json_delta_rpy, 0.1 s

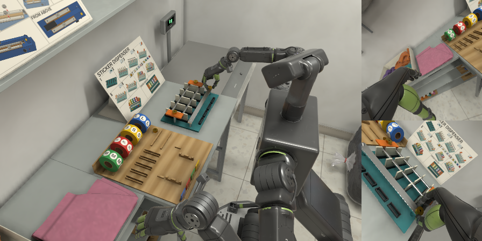R 392 -502 847, -1 0 -100, 98 21 -1, 17, tips 15 32 123, 25 64 126, 6 63 126, -10 41 58, -22 41 52. L 311 438 1020, -1 0 -100, -100 0 1, 96, tips 15 12 123, 21 -106 124, 4 -106 125, -13 -107 122, -28 -104 102. Base. Camera 147 783 1792, 23 -70 -68, -95 -31 0

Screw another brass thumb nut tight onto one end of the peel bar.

{"right": {"position": {"x": -0.5, "y": 0.4, "z": -0.4}, "rotation": {"roll": -0.2, "pitch": 0.0, "yaw": -7.9}, "grip": 0.02}}
